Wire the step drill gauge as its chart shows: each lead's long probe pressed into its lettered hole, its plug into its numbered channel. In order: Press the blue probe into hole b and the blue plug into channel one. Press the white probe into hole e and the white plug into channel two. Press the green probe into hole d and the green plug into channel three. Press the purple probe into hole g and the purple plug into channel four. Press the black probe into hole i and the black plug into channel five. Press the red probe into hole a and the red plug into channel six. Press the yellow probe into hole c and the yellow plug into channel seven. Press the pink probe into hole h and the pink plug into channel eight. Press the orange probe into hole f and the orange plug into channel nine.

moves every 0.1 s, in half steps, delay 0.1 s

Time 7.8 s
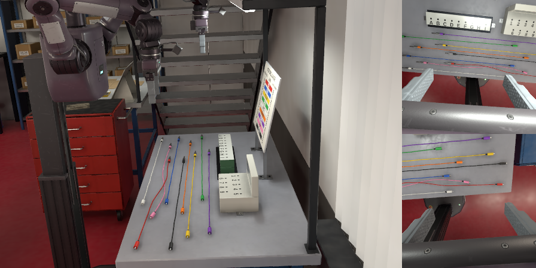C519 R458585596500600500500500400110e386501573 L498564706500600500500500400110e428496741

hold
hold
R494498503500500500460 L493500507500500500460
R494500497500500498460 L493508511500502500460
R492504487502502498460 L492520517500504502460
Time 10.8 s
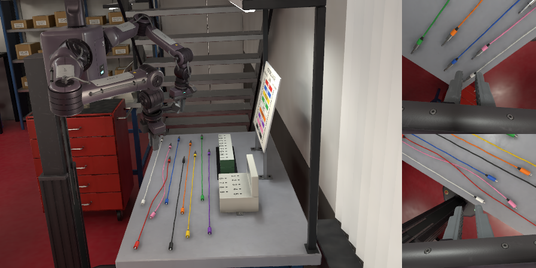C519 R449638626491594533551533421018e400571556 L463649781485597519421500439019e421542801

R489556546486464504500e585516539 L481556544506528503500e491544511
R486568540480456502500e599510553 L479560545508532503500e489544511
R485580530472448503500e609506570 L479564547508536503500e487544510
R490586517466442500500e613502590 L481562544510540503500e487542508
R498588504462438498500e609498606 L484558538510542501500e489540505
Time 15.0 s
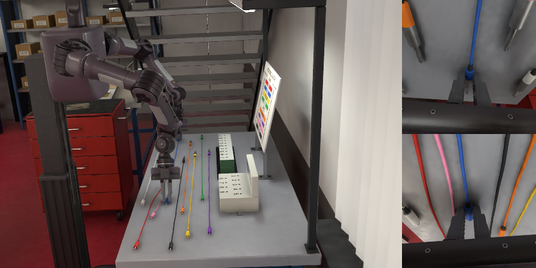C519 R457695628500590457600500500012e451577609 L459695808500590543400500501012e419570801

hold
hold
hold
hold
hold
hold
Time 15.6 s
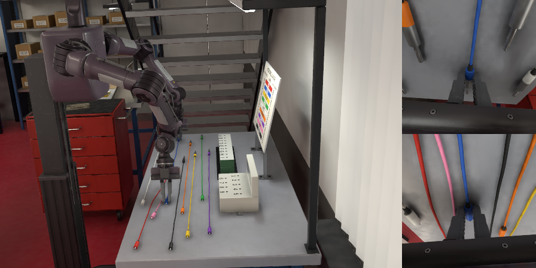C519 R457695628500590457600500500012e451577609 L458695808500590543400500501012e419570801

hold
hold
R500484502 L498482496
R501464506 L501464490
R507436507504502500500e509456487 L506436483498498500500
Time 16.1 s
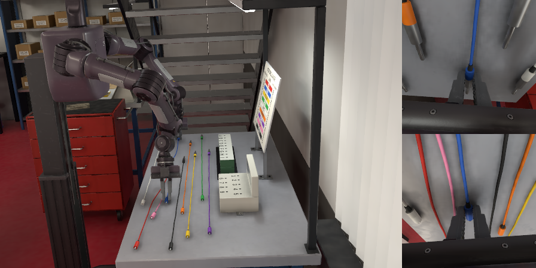C519 R457692629500590457600500500012e451576609 L459692808500590543400500501012e419570802

R513410511508506499500 L509408477492494499500
R522390514518516500500 L518388468482484498500e476452519
R529380511528528499500 L526382463472472499500
R537386506534538496500 L534384460466462498500
R541396503535546492500 L538392460463454494500
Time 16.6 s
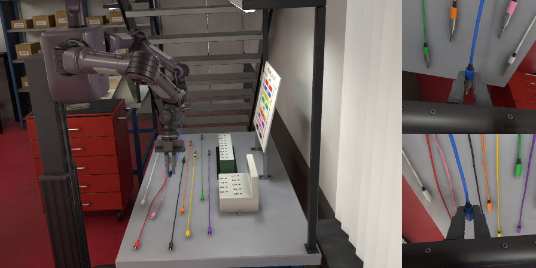C519 R463665633496596474599499484012e449559595 L464665800497596527401501486012e411559807

R541406503535552488500e447460423 L540406461465448490500e494490505
R543416503531554486500e451468441 L540416463468444487500e491486505
R545426503525556487500 L542426465476442487500e498486502
R546432501519558488500 L546430465482442486500e504490496
R550440500513560488500 L546438463485442488500e508488497
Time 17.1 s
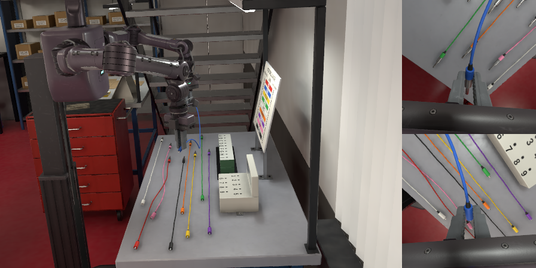C519 R476641634502600503578500437012e436549575 L477641790503600498422501438012e406554810

R552448500511560487500 L548446462488440487500
R555456502508560485500 L554454462490440485500
R561464505508558483500 L557462455492440483500
R576484512509550475500 L568476440491448475500
R589508518510540465500 L576494427490458465500
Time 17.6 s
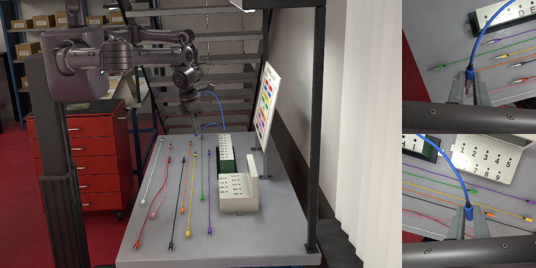C519 R493629635520598507532500405012e434546573 L492628779521598494468501405012e408552809

R582538527511524452500e507530505 L566520424489476453500
R564562533512508444500e497546492 L548540424488494443500
R544568533510500445500e489564489 L527544437488500443500
R529564527509498451500e483580488 L514542450490500449500e472536505
R527568523507498455500e484586498 L513548456491500455500e490546499
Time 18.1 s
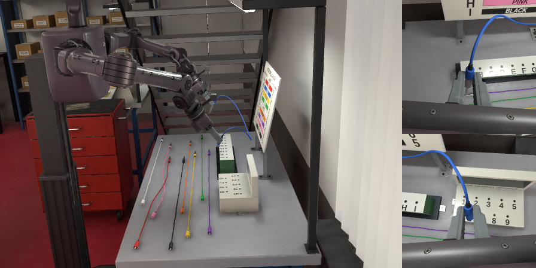C519 R512642644561578511517501401012e435557573 L508636760563577489483500402012e406557810

R534580520505500459500e504576522 L522562459493500458500
R543590521506500463500e526570549 L530572460496500462500
R544586517503498473500e531562559 L533570472497500474500
R540572512500498486500e527550557 L532564482499500488500
R529550507 L525546489
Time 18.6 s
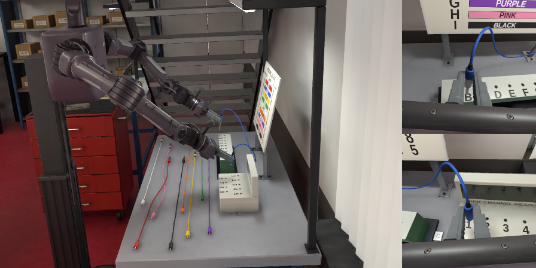C519 R523664649582556514517501401012e437576581 L516654750583554486483500401012e411571806

R514528502 L515526494
R504512500 L504510500
L498502498
hold
hold
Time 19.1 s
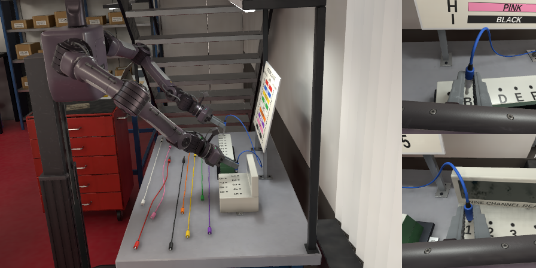C519 R527670650583555515517500401012e439581587 L519659749584553486483500401012e416576802

hold
hold
hold
hold
hold
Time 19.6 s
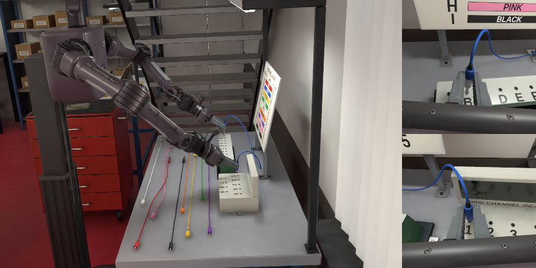C519 R527670650582555515517500401012e439581587 L519659749584553486483500401012e416576802

R502504500503500490500 L498498498499502488500
R504512502504500479500 L498498498496502478500
R502514502504500479500 L496504500496500480500
R500512500502500484500 L496506500496500484500
R498514500 L496510498
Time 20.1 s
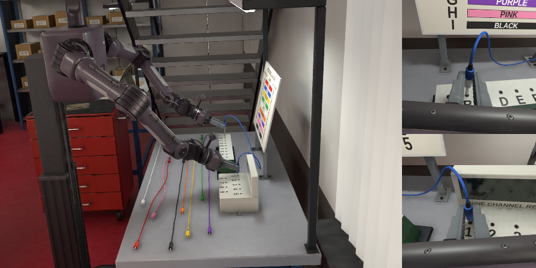C519 R528673651589544516517501401012e439586591 L519660749589542484482500402012e415579800

R496514498 L498514496
R498514498 L500522498
R498518498e504510518 L498530498
R498522498e504512518 L498534498
R498528498e500516516 L498538498
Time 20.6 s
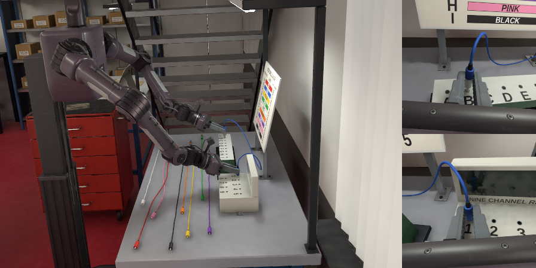C519 R528676651590540516517500401012e439590594 L519666749591539484482500402012e417584797

R498534498e498518516 L498540498
R498534498e498516516 L498542498
R498536498 L498534498
R498534498
R498528498 L498526500
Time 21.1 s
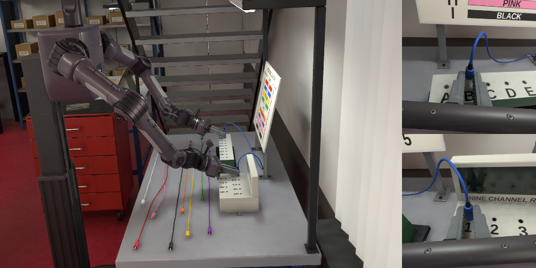C519 R528677651591538516517501401012e439592598 L519669749592535484483499402012e419589793

R498520498 L498518500
R498514498 L498512500
R498508498 L498508500
L498506500
hold
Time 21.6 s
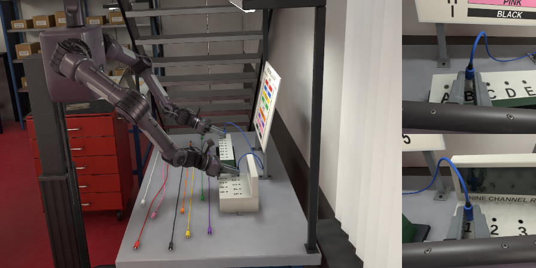C519 R528677651590540516517501401012e439591596 L519669749591538483482499402012e418587795

hold
R498504498 L498502498
R498498498 L498498498
R498496498 L498494498
R498494498 L498492500
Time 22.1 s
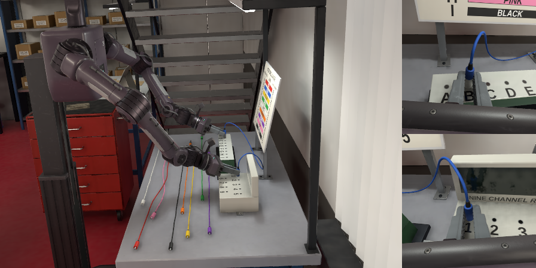C519 R528677651590542516517500402012e439590595 L519669749590539484482499402012e417587796

hold
hold
R496496496 L498496500
R496500496502500498510 L498500498500500498510
R496502498500500498507 L498500498502500498507
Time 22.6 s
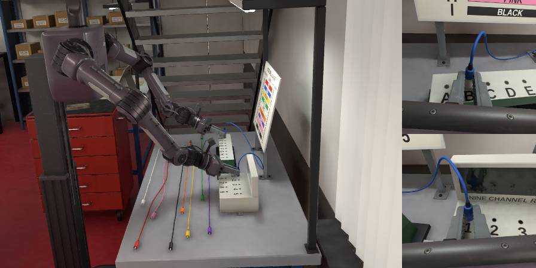C519 R528677651589542516518501402012e439590594 L519669749590540483482499402012e417586796

hold
hold
R498500498
hold
R496496496 L496498500
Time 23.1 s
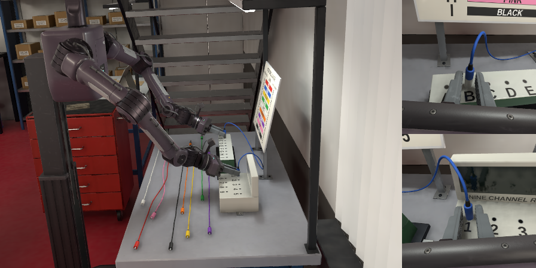C519 R528677651590542516518500402019e439590595 L519669749590540483482500402019e417586796

R485488496 L484488502
R471478495e500482480 L470478505
R443468492500500502500e487480459 L447470514500500502500e475468531
R420462487499500508500e471478439 L422466525501500508500
R400464485497498525500e461460424 L404470537505502526500
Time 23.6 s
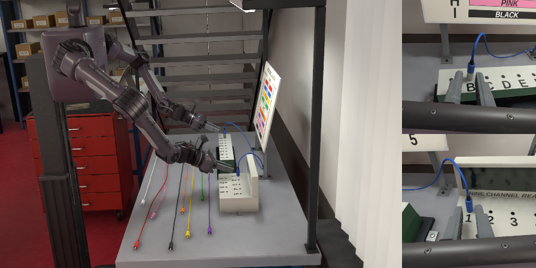C519 R519672649589544516517500402019e437587589 L511664752590541484482500402019e413582800

R392468486493496541500e457442420 L398476544509506543500
R398478489489486549500e460440432 L408486543512514551500
R413486492488476552500e471448453 L420496541514522553500
R422494491486470552500e485456474 L430502542516530553500
R428498488482466550500 L436504541520534550500
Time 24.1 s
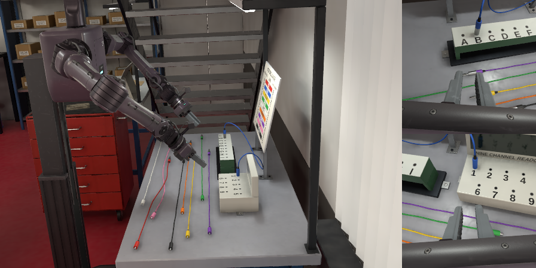C519 R490665646558579521533500406019e426571568 L484660764559578479466500406019e392560813

R428500488479464547500 L438506541521536546500
R428500488479460543500 L436506541523540542500
R428500490476456537500 L436506541524544536500
R428502490475454531500e537480528 L438508541524548532500
R426506490477450527500e538480530 L438512543525550527500
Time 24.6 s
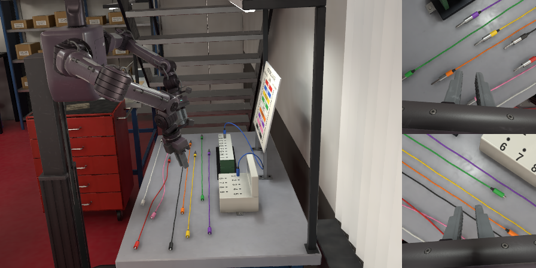C519 R473665644521596517564499423019e430566570 L469662774522596483436501423019e393559813

R424508488476446521500e531490529 L436514543525552521500
R424510488476446517500e532496533 L434516544524556515500
R424514488477446513500 L432518544524556513500
R424518488475446511500 L432524544525554511500
R424522486473448509500 L435528546529552509500
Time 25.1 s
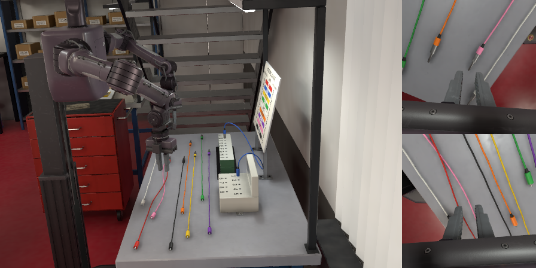C519 R451669641500600496595499470019e440563580 L449668788500600503404501471019e392559813

R428530486469452508500e551514581 L439536547533546506500
R434538485462462504500e558524604 L443544545537538504500
R452542485462478502500e545542610 L456546537538524502500
R468542487466490502500e532540603 L473542525534510500500
R483532488476498501500e519524580 L487530513524502499500
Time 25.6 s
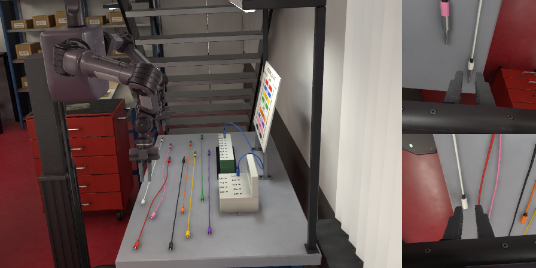C519 R436678638500594467600500500019e450569600 L436678799500594533400500500019e393561813

R493520491486500500500e510512551 L495518507516500498500
Re505502526 L496508500
R496502496
hold
hold
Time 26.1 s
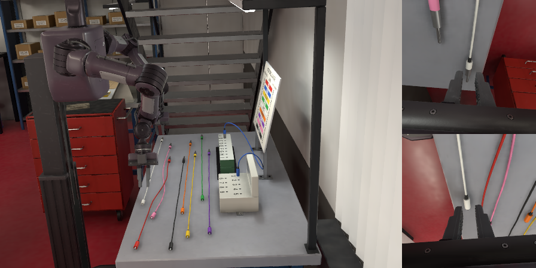C519 R435682636501591458600500500019e453573612 L435682800501591542400501500019e399565811

hold
hold
R500500498
L498498498
hold
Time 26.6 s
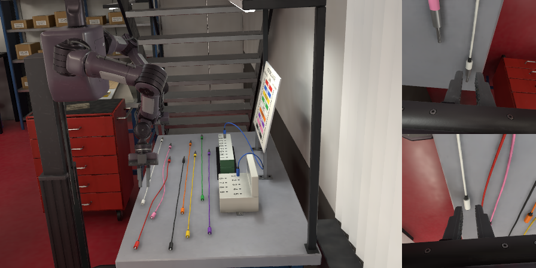C519 R435682636500591458600500500019e453573612 L436682800501591542400501500019e399565811

R498498498
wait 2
R497508488 L499506508502500502500
R494520479498502500500 L500516518
R493532471 L499528524
R494540466 L497538528
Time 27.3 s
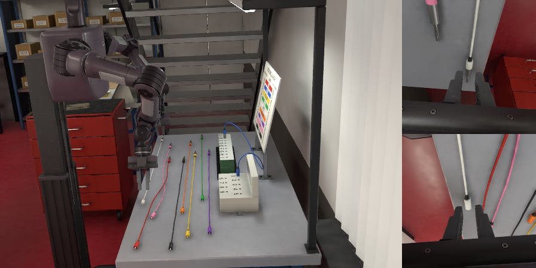C519 R434685633500590457600500499019e452574611 L436685803500590543400500500019e400566811

R495538472 L499538524
R496532480 L498530514
R499524490 L499520508500502500500
R497514494 L498512502
L498504500500500500500
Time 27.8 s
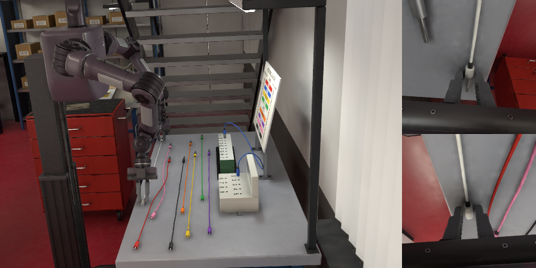C519 R434694628500590457600500499019e450579609 L436694809500590543400500501019e402569809

hold
R498500498 L498498498
R498500498500500500481 L498498498500500500481
hold
hold
hold
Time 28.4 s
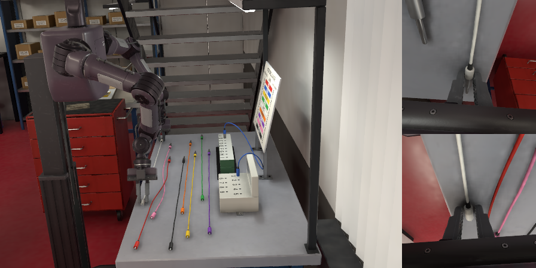C519 R434695628500590457600500499012e450579609 L436695809500590543400499501012e402569809

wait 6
L498496496
hold
hold
hold
R502486500 L500486496
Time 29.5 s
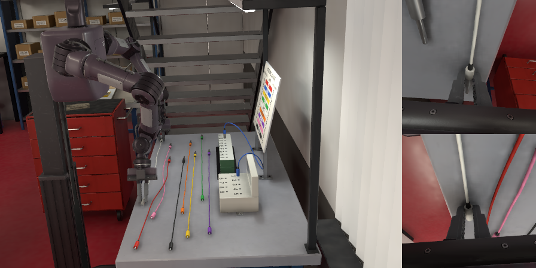C519 R434695628500590457600500499012e450579609 L435694808500590543400499501012e402569809

R504468504 L503468492
R513442507502502500500 L512442483498498500500
R519418508506504499500e509438475 L519418474494496501500
R531400505514512500500 L530400462486488500500
R540392501524522499500 L539390455478478498500
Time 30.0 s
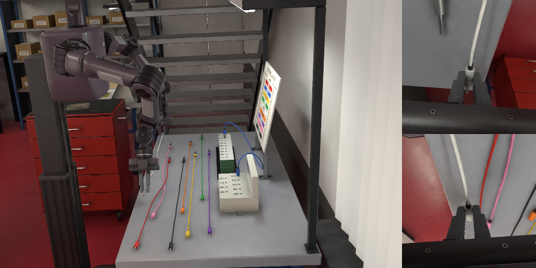C519 R437682630500591459600500498012e451570605 L438682805499591541400499500012e398564811

R548392497532534496500 L547390450470466497500
R553398492533542492500 L550396448465458494500
R557408492533546490500 L552406448465452492500
R557416490531550488500e422460418 L555416450467448490500
R559424489527552487500e431470437 L559424451474446487500
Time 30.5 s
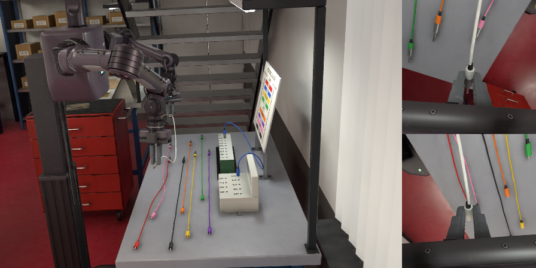C519 R453652629496599491592500461012e433548572 L454652791496600509408500462012e393557813

R563430489521554486500 L561430451480446486500
R565438487515556488500 L563438451483444488500
R567444484513558488500 L565444450487442487500e536492494
R571452486511558487500 L571450448490442487500e541490491
R575460487508558485500 L574456445492442485500e551494486
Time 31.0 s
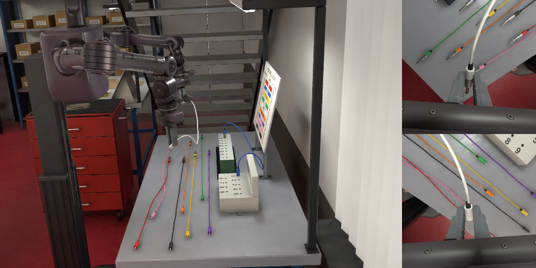C519 R469635626507600506563500422012e423545565 L470635779508599494436500423012e398555812

R585468490506556483500 L581464436492442483500e560498481
R596478495506550479500 L586476428492448479500
R599502503507534473500 L589494415491464473500
R596526511508518463500e519520512 L584512404492482465500
R583550523509506451500e506532501 L569530398490494451500
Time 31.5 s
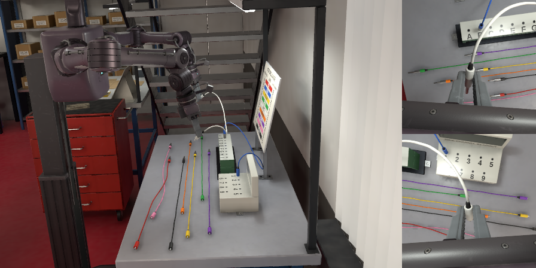C519 R495629625528596506520500402012e427545567 L494628760529596494480500402012e413555807

R564564533510500445500 L547544398490500443500
R542566535510498447500 L527546414490500447500
R532564533509498453500e496578498 L518546430491500453500e493556495
R531570529507500457500e501588510 L519552437491502457500e496570486
R539584528506500461500 L527566441492500461500
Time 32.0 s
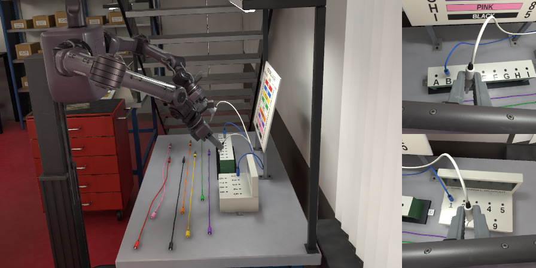C519 R514647634570570513517501401012e428563568 L508640733571569487483500402012e416571803

R544592529504500467500 L532576446494500466500
R543582523502498480500 L534570462498500478500
R536564514499498490500 L532556478
R521540508 L521536492502500498500
R509520505 L508520499
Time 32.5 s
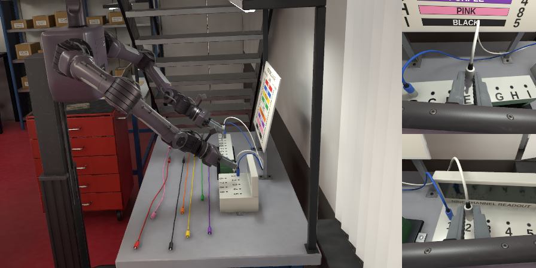C519 R526668640583554515517500401012e435579581 L518658722584553485483499401012e424585792

R500506502 L500508502
hold
hold
hold
L500498500
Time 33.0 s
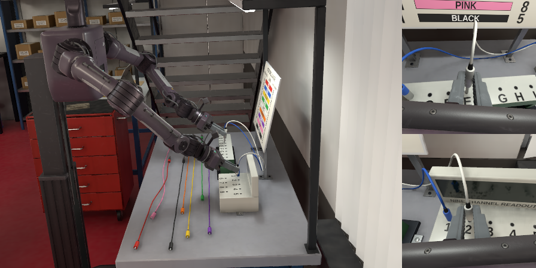C519 R526670640583554515517500402012e436580582 L519660722584553485483500401012e424585791

hold
hold
hold
R500504502503500490500e508510515 L496498500497500490500
R502510504504500481500 L496500500496500482500
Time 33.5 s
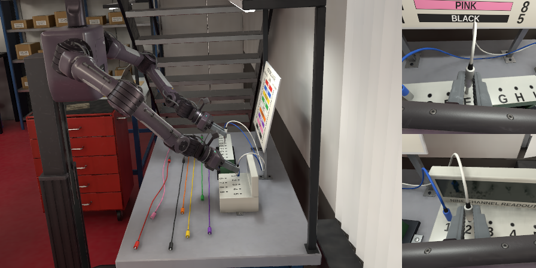C519 R527670640583553515517500402012e436580582 L519660722584552485483500401012e424585791

R503514506504500481500 L496504500496500484500
R500512502504500485500 L498506500496500486500
R498512500 L496512498e509508487
R498514500 L496514498
R498516500 L500520500
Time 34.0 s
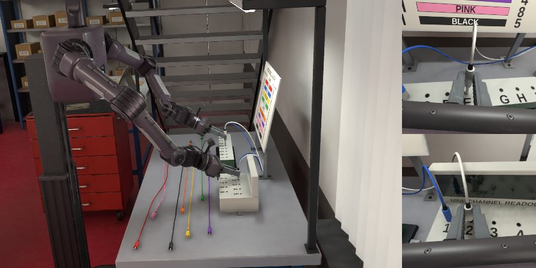C519 R528674641589542516517501402012e436587587 L519662722589542484483499401012e425589789

R496520502500500500500 L496532500
R496522500 L498534500
R496528500 L498538500
R496536500 L498540498
R496538502 L498544500
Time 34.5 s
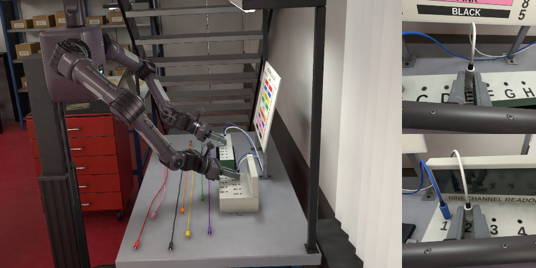C519 R528677641591539516517502401012e436590590 L519670722590540484483499401012e425594784

R496536500 L498536500
R496534502 L498534500
R496528500 L498528500
R496520500e504490496 L496520500
R496512500 L496514500503502510500
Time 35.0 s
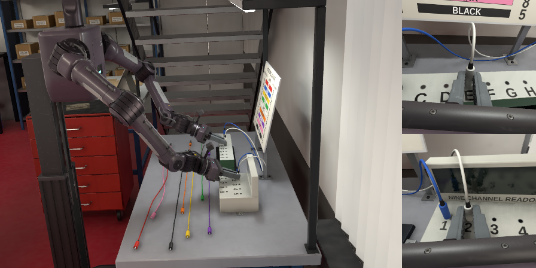C519 R528677641591539516517501401012e436591591 L519670722591538484483499401012e425595783

R496508500 L496508500
R496506500
hold
hold
R496502500 L496502500
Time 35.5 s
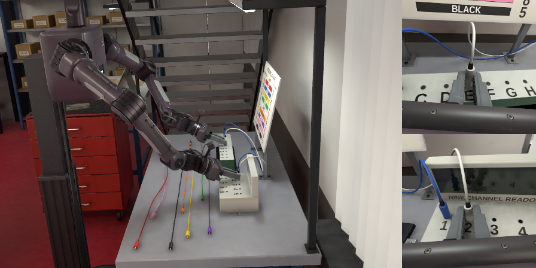C519 R528677641590541516517501401012e437589589 L519670722590540484483499402012e425594785

R496498500 L496498500
R496494500 L496496500
R494492501 L496492500
hold
hold
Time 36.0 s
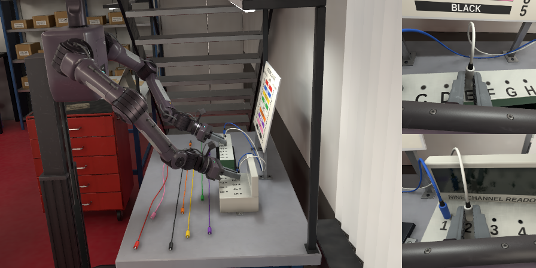C519 R528677641589543516517501401012e436588588 L519670722589542484482499402012e424593786

R494496501 L496496500
R494500501500500500510 L498500500500500498510
R494500501500500500507 L498502500500500500507
hold
hold
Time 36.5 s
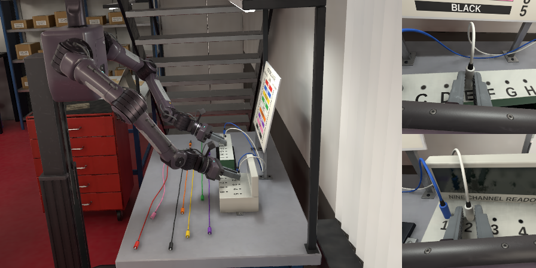C519 R527677641589542516517501402022e436588589 L519670722589542484482499402012e425593786

R500500498
hold
R496498500 L494496499
R486486498 L484486502e503490508
R473474495 L473476509
